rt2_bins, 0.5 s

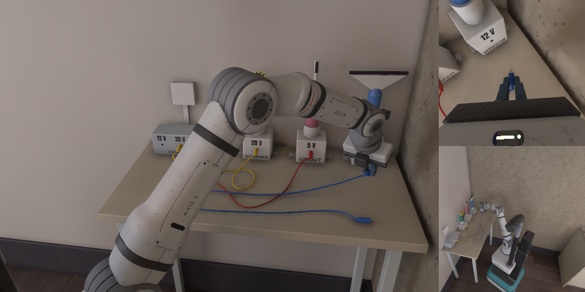R 727 -250 61, 45 -5 -89, -12 -99 0, 11. Base. Camera -194 -415 648, 70 51 -49, 56 -83 -6

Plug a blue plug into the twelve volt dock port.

0 164 133 127 127 127 198 255 128 128 128
